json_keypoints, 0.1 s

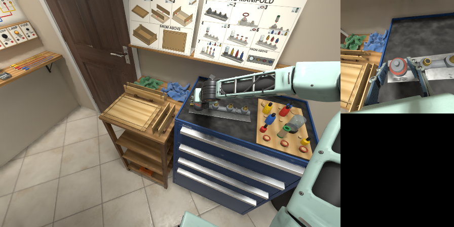R 619 262 72, 64 22 -74, 33 -95 0, 65. Base. Camera -7 167 607, 63 28 -72, 40 -92 0
{"arm": {"points": [542.2, 235.2, 160.2, 604.7, 301.8, 71.6, 632.5, 221.4, 71.5]}, "base": [0.0, 0.0, 0.000]}

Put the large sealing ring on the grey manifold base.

{"arm": {"points": [542.6, 235.3, 160.4, 604.1, 304.9, 71.7, 633.9, 218.7, 71.7]}, "base": [0.1, -0.1, 0.000]}
